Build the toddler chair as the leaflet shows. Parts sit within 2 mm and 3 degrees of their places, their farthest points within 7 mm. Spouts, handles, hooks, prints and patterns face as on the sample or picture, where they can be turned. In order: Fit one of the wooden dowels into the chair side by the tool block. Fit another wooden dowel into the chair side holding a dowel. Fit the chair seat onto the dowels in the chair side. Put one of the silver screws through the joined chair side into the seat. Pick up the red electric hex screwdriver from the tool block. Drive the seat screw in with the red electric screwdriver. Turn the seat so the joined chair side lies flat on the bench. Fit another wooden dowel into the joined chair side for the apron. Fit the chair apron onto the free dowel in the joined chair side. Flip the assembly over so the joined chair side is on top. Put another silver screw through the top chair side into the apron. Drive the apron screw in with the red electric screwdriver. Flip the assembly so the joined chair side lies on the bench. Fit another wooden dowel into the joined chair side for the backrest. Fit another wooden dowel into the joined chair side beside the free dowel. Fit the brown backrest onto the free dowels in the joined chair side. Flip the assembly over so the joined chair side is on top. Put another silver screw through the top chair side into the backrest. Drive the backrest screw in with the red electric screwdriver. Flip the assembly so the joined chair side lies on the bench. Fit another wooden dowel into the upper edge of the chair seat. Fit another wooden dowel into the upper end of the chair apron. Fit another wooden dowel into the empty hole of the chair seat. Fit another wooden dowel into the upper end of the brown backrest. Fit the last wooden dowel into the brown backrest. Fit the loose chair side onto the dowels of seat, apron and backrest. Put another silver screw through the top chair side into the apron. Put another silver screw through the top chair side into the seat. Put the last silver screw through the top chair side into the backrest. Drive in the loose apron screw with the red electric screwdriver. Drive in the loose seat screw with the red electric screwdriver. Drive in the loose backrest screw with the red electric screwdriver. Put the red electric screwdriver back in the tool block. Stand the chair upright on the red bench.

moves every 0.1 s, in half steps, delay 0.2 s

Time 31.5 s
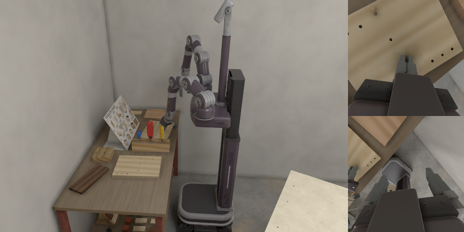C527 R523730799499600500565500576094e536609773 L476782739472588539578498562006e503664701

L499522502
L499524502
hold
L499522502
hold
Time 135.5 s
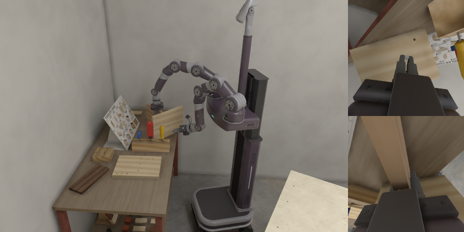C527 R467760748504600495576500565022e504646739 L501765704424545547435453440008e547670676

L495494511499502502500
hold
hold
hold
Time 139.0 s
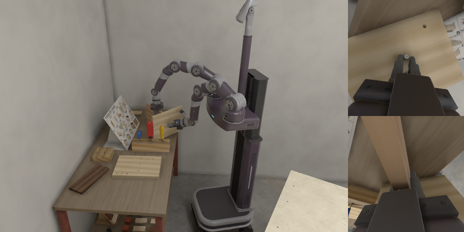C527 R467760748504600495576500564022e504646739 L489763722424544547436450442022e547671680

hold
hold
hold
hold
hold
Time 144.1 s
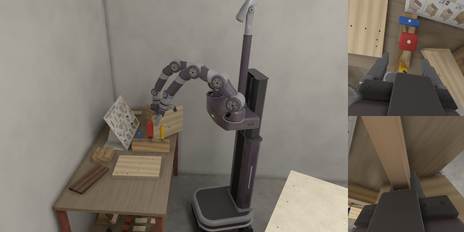C527 R467760748504600495576500565022e504646739 L466733677462592501504501600080e533630655

L479548498
L481548499
L484542499
L488534499
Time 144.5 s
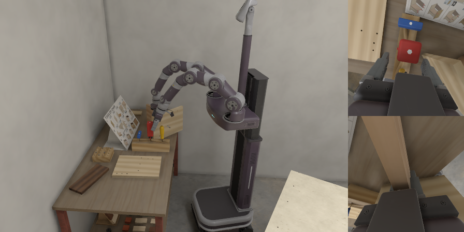C527 R467760748504600495576500565022e504646739 L461743677461592500503501600080e529640656

L494522498500500500500
L498512496
L499504497
hold
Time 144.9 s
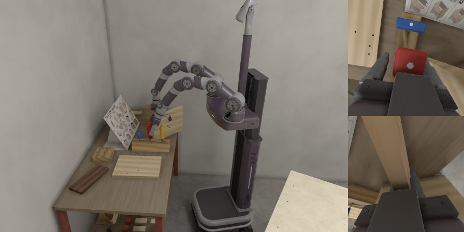C527 R467760748504600495576500564022e504646739 L458752677461592500503501600080e525648657

hold
hold
hold
hold
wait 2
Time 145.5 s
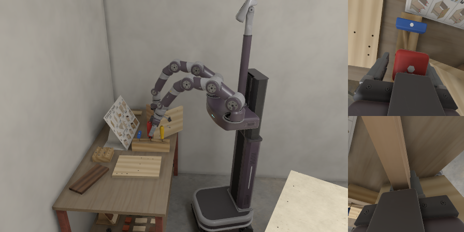C527 R467760748504600495576500565022e504646739 L457752677461592500503501600080e525649657

L504498498500500500460
L504498498500500500460
L504496498502500501460
L504496498502500501460
L503496499500500500490
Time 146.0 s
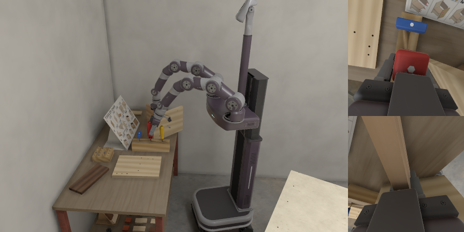C527 R467760748504600495576500564022e504646739 L457753677461592500503501600046e525649657

L503496499500500500490
L503496499500500500490
hold
hold
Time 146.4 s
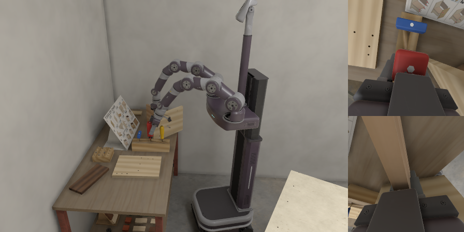C527 R467760748504600495576500564022e504646739 L457753677461592500503501600046e525649657

L504496498501500503500
hold
hold
hold
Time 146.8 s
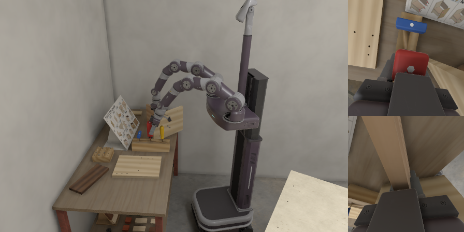C527 R467760748504600495576500565022e504646739 L457753677461592500503501600046e525649657

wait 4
L504494498
hold
hold
L503490499
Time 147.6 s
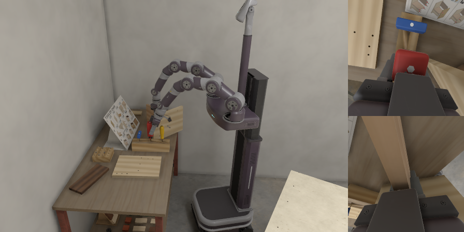C527 R467760748504600495576500564022e504646739 L457752677461592500502501600046e525649657

L503480499
L504466498
L504454498
L506442499
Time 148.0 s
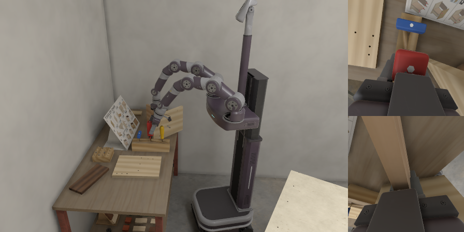C527 R467760748504600495576500565022e504646739 L457751677461592500502501600046e525648657

L503432499
L504424498
L506416499
L507408500500506500500
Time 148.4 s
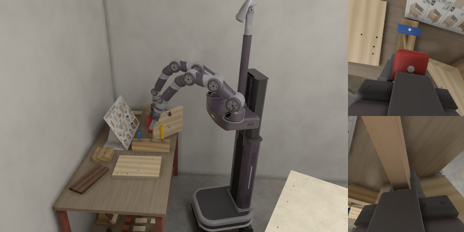C527 R467760748504600495576500564022e504646739 L457739677461592500503501600046e528639656

L510406499500512500500
L514412500499524502500
L520424499498536503500
L527436492497542508500
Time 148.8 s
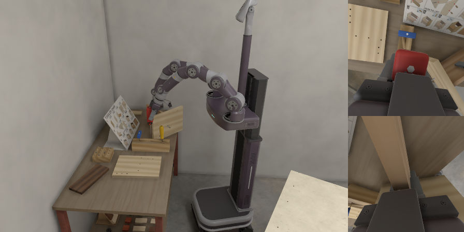C527 R467760748504600495576500565022e504646739 L458721678461592502507501600046e533627653

L530444479498542513500
L533456462498532521500
L533470443499522526500
L534484438497520529500
